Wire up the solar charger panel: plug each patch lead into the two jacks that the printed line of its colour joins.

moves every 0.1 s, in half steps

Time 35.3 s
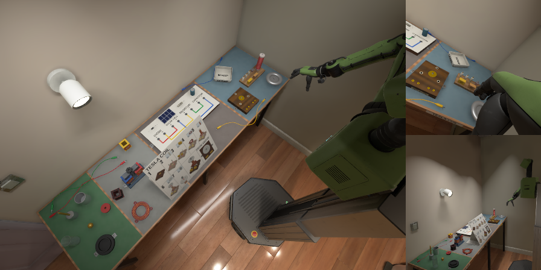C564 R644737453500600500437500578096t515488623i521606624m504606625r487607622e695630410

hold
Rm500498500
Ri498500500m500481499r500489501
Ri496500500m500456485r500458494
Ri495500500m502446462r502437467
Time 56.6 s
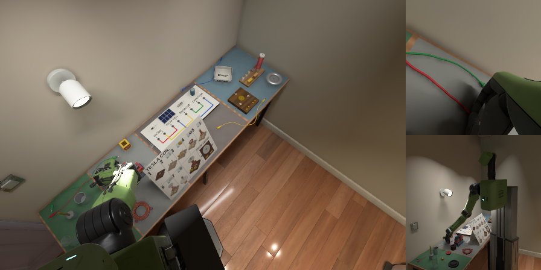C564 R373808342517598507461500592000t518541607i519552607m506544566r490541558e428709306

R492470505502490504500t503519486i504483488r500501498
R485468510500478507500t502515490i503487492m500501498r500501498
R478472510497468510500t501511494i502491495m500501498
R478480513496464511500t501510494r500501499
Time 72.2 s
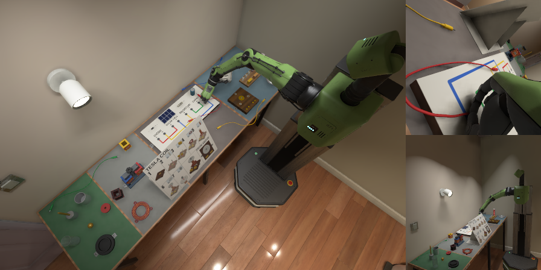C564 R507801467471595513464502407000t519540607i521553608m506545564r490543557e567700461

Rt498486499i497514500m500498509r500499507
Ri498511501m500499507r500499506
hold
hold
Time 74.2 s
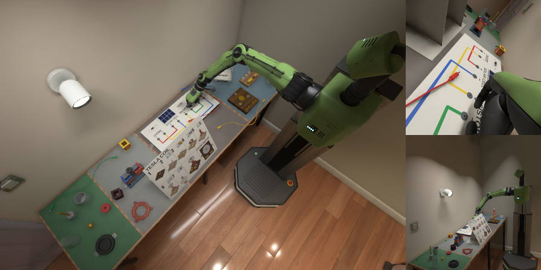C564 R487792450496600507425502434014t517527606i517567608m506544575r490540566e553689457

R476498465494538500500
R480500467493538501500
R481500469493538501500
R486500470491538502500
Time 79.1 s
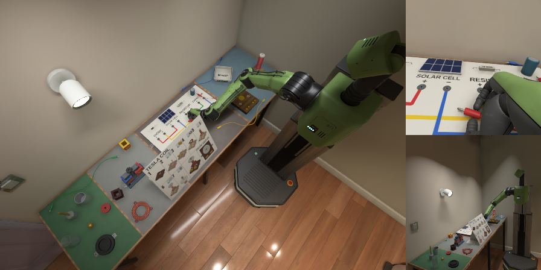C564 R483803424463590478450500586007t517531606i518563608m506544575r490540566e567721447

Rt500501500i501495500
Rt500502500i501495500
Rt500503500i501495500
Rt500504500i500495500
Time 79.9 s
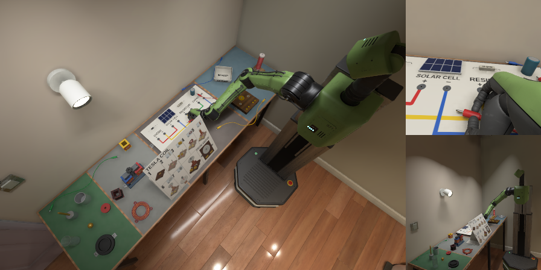C564 R483803424463590478450500586000t518535605i520555607m507544572r490540564e567721447

Rt501509496i501491495m500500497r500500497
Rt501507497i501493496m500500497r500500497
Rm500500497r500500497
Rm500500497r500501497
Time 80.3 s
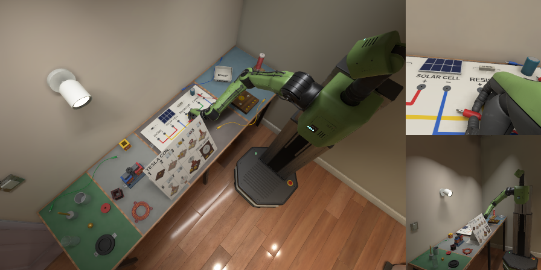C564 R483803424463590478450500586000t517535606i519555607m507544569r490540560e567721447

hold
R500496506501500502500m500500497r500501497
R499490514
R497480524503496503500m500500497r500501498
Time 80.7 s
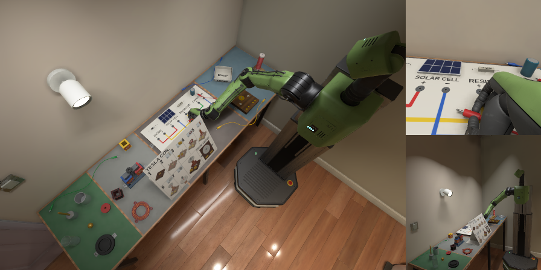C564 R483802425463590479450500586000t517535606i519555607m507544565r490542557e566720448

R495474528505492503500
R494474524510484499500
R496482514515474496500m500501499r500501500
R495490507518470493500
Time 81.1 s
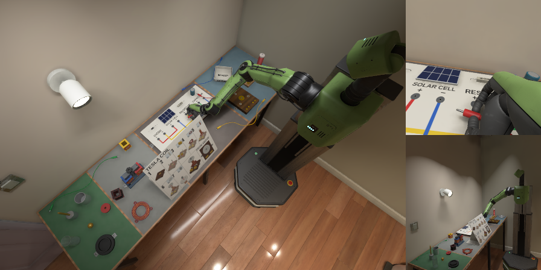C564 R482798430465592481440494580000t517535606i519555607m507544563r490543556e564712453

R495494504519468492500
R494494502519468492500
R494494502520468493500
R493492501520468493500
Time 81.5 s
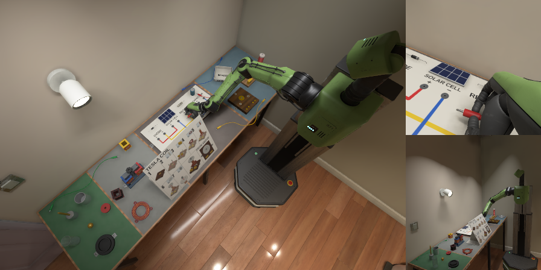C564 R481797431474596487423488563000t517535606i519555607m507545562r490543556e562709454

R492492499520466493500
R492492499520466493500
R490492501519468495500
R490490501520468496500
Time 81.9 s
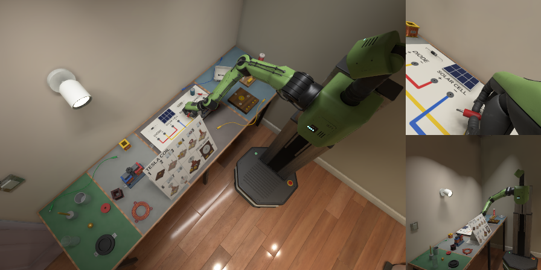C564 R480795432480598495410484541000t517535606i519555607m507545562r490543556e560705455

R489490499520468496500
R486490499520468496500
R486490499520468496500
R485490497522468498500
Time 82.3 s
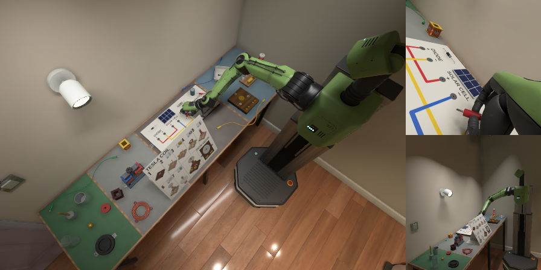C564 R477793432483598506403482516000t517535606i519555607m507545562r490543556e558702455

R483490496520466499500
R482490494520466499500
R481490493518468500500
R478490492520468502500
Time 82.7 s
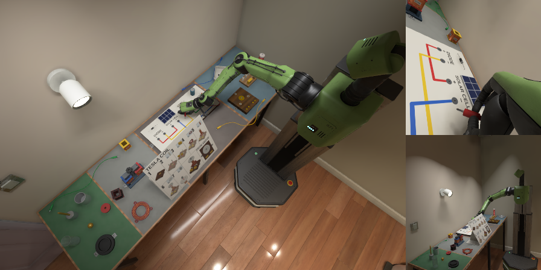C564 R474791431481597516402483490000t518535606i519555607m507545562r490543556e556701454

R477490491518466503500
R477490488518466503500
R476490487518466506500
R474492485519466507500
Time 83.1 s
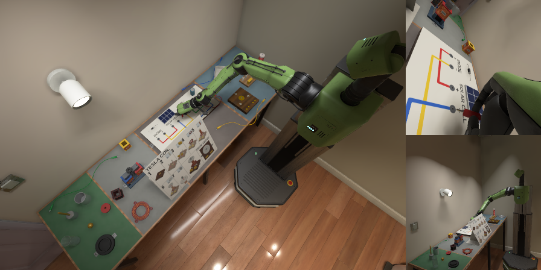C564 R468789429474594524408483465000t518535606i519555607m507545562r490543556e555702453

R474494485518468509500
R475496482518468509500
R476498481517468511500
R476498481517468511500
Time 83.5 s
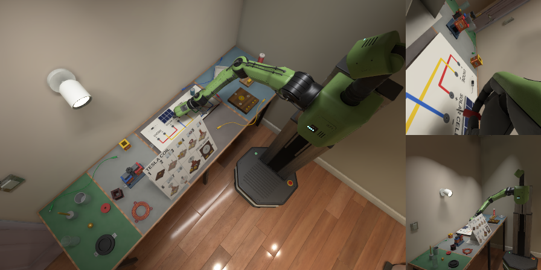C564 R463788426462588528420484442000t518535606i519555607m507545562r490543556e555706451

R476500481517468514500
R479502481519468516500
R480506480519470516500t501508496i502492495
R482506481520472517500t501507496
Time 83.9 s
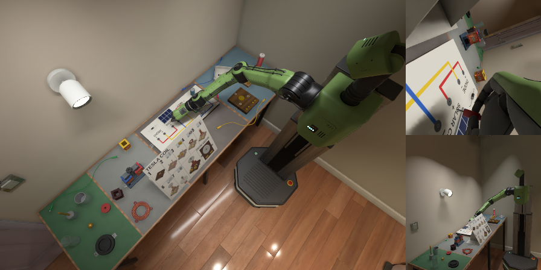C564 R458788422447580529437485424000t518535606i519555607m507545562r490543556e555712447

R483508480520472517500i501493496
R486510480521472519500
R489514481521474519500
R490514482521476519500
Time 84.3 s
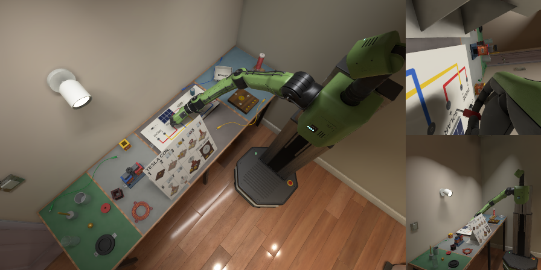C564 R454790418432568528455491411000t518535605i519556607m507545562r490543556e556718442

R491514484521478519500
R493514485520480517500
R495512488517486514500
R496508493511490509500
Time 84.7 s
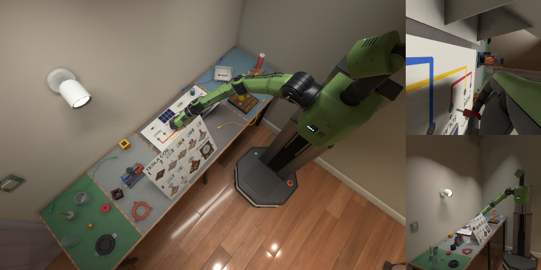C564 R452792415421555526468499405000t518535605i519556607m507545562r490543556e556723437

hold
hold
hold
R499502498500502500500
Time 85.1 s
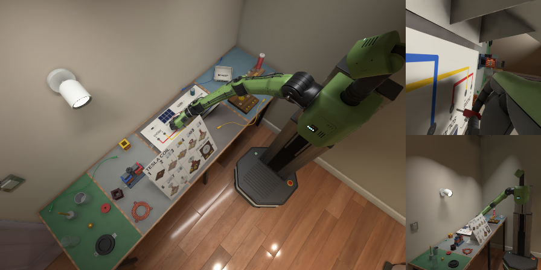C564 R452793415419553525470500405000t518535605i519556607m507545562r490543556e556724436

R496504498500504500500
R495506497500506500500
R494508500
hold
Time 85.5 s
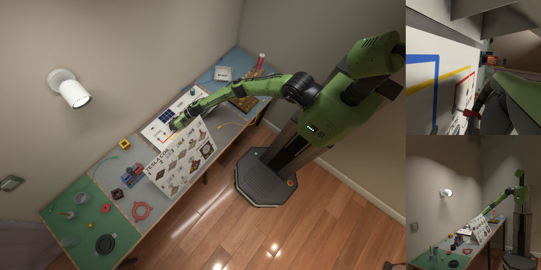C564 R451794415420553528467500406000t518535605i519556607m507545562r490543556e555726434

hold
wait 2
R500502500
R502504499
R502504499502502499500
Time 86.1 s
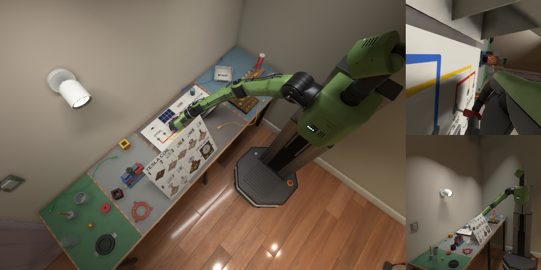C564 R451795415420553528467500406000t518535605i519556607m507545562r490543556e555726433

R500504500
R500504500
R503504500
R504502499500498500500
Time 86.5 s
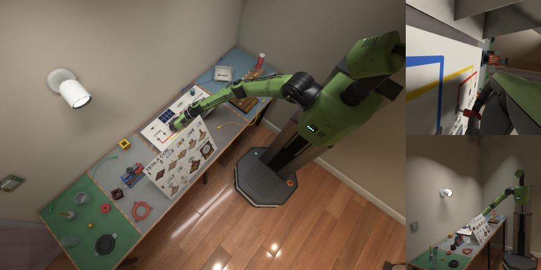C564 R451795415420553529466500406000t518535605i519556607m507545562r490543556e555727433

R506500498
R506500498500496500500
R504500499
hold
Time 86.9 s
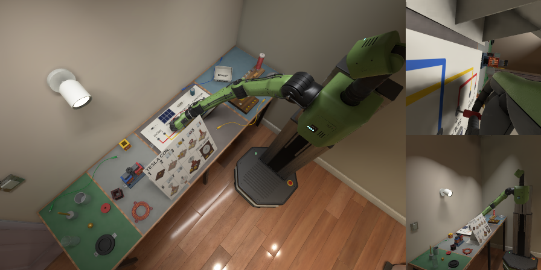C564 R452795414420553527468500405000t518535605i519556607m507545562r490543556e556726433

hold
R501504502
R501506502
R503510500
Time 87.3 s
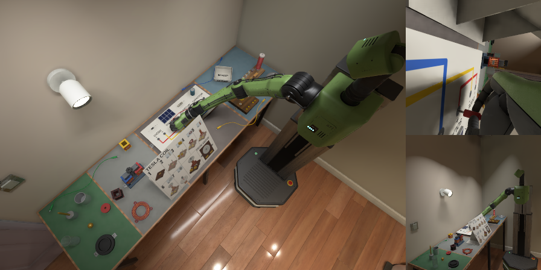C564 R452796415419553527468500405000t517535605i519556608m507545562r490543556e556727433

R503510500499502498500t501508496i502490494
R503510500t502510495i503488492
Rt502512494i503487491
Rt503514492i504485489
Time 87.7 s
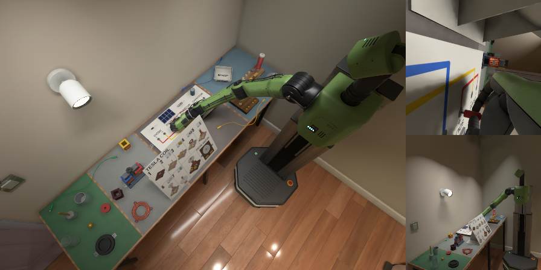C564 R452797414420553527468500405000t517535605i519556607m507545562r490543556e556727432

Rt503516491i504483488
Rt503517490i504483487
hold
R501504502
R503508503
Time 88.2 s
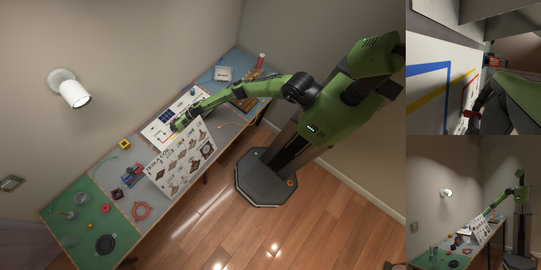C564 R452797414420553527468500405000t517535605i519556607m507545562r490543556e556727432

R503512503
R504514505502502499500
R502516506
R502518506
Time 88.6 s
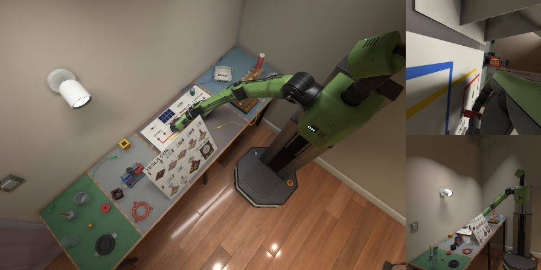C564 R452797414420553528467500406000t517536605i519556607m507545562r490543556e556728431

hold
hold
R502516506
hold
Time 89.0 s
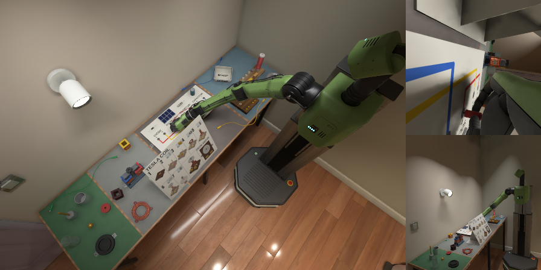C564 R452798414420552528467500406000t516536605i519556607m507545562r490543556e556728431

hold
R504518507
R505520509500502497500
hold
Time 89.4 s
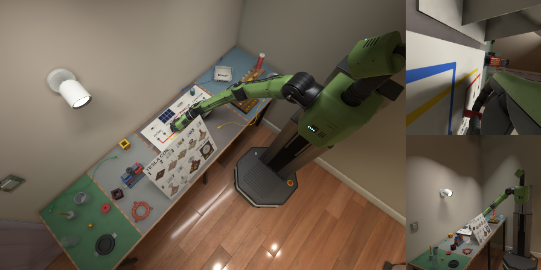C564 R452798415420553528467499406000t516536605i519557608m507545562r490543556e556728430

R504518507502502499500
hold
hold
R504516507
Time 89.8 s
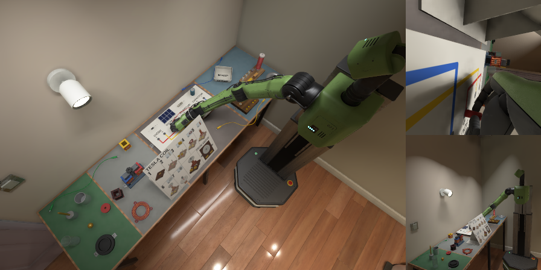C564 R452799415420553528467499406000t516536605i519557608m507545562r490543556e555729430

R504518507
R505520509t504516492i504482487
R505522509500502497500
hold
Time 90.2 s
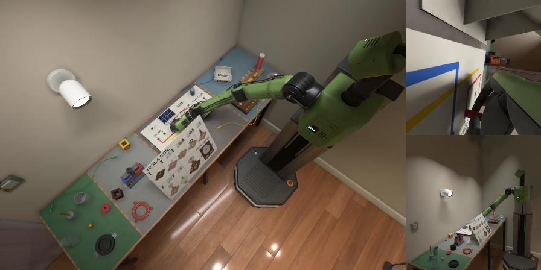C564 R452799415420552528466499406000t516536605i519557608m507545562r490543556e555729429

Rt504517490i504482488
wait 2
R505524509
R505524509503502497500
hold
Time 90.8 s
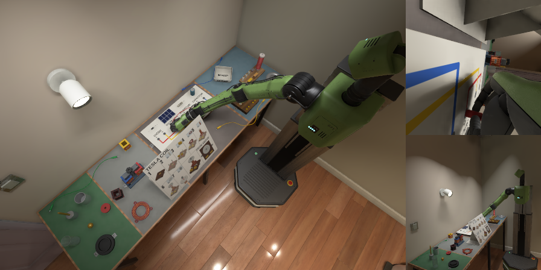C564 R452799415420552529466499406000t515536605i519557608m507545562r490543556e555729429

R505522509
R504512507500500497500
R504502505500498497500
R501498504
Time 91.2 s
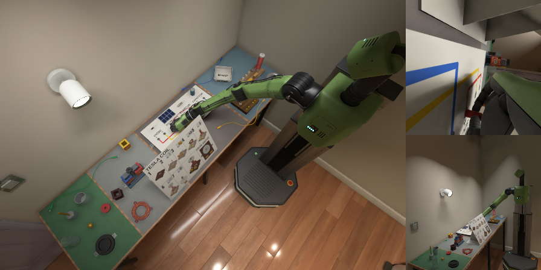C564 R452799415420553528467499406000t516536605i518557608m507545562r490543556e556729430

R501496504
hold
R503498503
hold
hold
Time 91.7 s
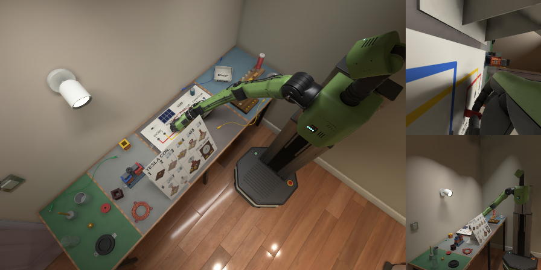C564 R452799415420553528467499406000t517536605i518557608m507545562r490543556e556728431

R501498502t502513492i503486490
R501500502t501504498i501495497
Rt500499500i500501500
R501500502t500498500i500502500
R503498500502500499500t500496500i500503500
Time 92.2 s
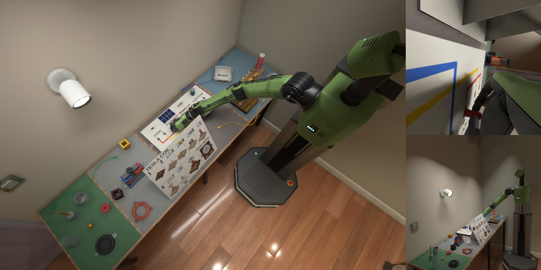C564 R452799415420553528467500406002t517535605i519559608m507545562r490543556e556728431

R507496499500498497500t500495500i499503500
R512492498500498497500t500493502i498509500m500499505r500498504
R516486497500496494500t500495501i499507499m500499506r500499505
R520482496502496493500m500500506r500499505
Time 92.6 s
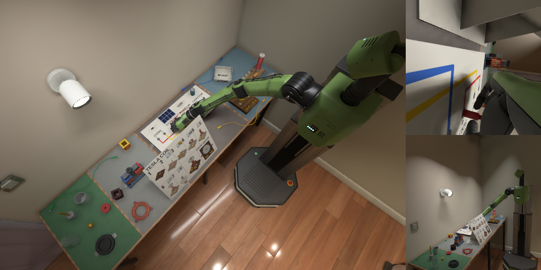C564 R454798415421555528468501405011t517528606i517565608m507544565r490542558e557726435

R522478495501496492500m500500506r500499505
R520468496501496492500m500500505r500499504
R519462497502496490500m500500504r500499504
R519460495502498490500i500499500
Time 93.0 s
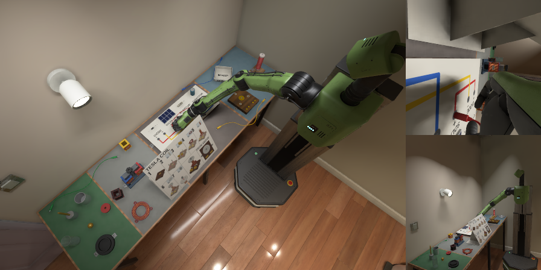C564 R458791414424559526471504404014t517527606i517568607m507544573r490541565e558719443

R518464490502498490500
R518472487502498493500
R517480489502498493500
R510490494
